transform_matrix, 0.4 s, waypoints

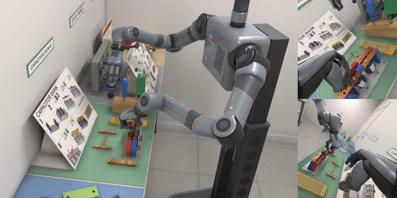R 527 -190 244, 9 19 -98, 42 88 21, 59, tips 17 9 124, 27 84 125, 6 84 125, -13 40 66. L 500 40 106, -5 0 -100, -75 66 4, 0, tips 17 -36 108, 25 -54 109, 6 -44 72, -13 -40 64. Base. Camera 799 1281 1056, -25 -82 -52, -97 25 6
right matrix: -0.903 0.421 0.088 0.527 0.430 0.882 0.191 -0.190 0.003 0.211 -0.978 0.244; gripper: 0.059; thumb: 0.017 0.009 0.124; index: 0.027 0.084 0.125; middle: 0.006 0.084 0.125; ring: -0.013 0.040 0.066
left matrix: -0.661 -0.748 -0.051 0.500 -0.749 0.662 -0.002 0.040 0.035 0.036 -0.999 0.106; gripper: 0.000; thumb: 0.017 -0.036 0.108; index: 0.025 -0.054 0.109; middle: 0.006 -0.044 0.072; ring: -0.013 -0.040 0.064
base: 0.000 0.000 0.000

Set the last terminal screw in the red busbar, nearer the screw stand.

right thumb: 0.017 0.008 0.123; index: 0.027 0.085 0.125
left matrix: -0.661 -0.748 -0.051 0.500 -0.749 0.662 -0.003 0.040 0.035 0.036 -0.999 0.102; thumb: 0.018 -0.037 0.107; index: 0.025 -0.053 0.108
